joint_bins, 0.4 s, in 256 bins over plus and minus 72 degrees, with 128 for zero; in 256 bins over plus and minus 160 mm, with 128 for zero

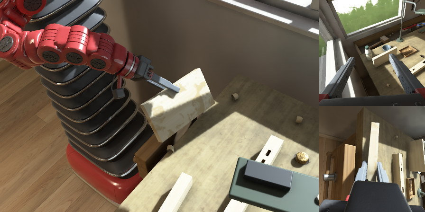R joints 17 -3 32 36 75 -19 -66, 492 -87 137, 55 48 -68, 80 -7 60, 20. L joints 31 11 -20 30 10 -35 137, 728 210 412, 86 -35 -38, -40 -91 -8, 80. Torso joints 887. Camera 924 -590 846, -45 46 -76, 77 63 -8

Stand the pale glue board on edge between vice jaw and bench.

119 137 119 120 143 113 126 0 128 128 128 128 128 128 128 255 129
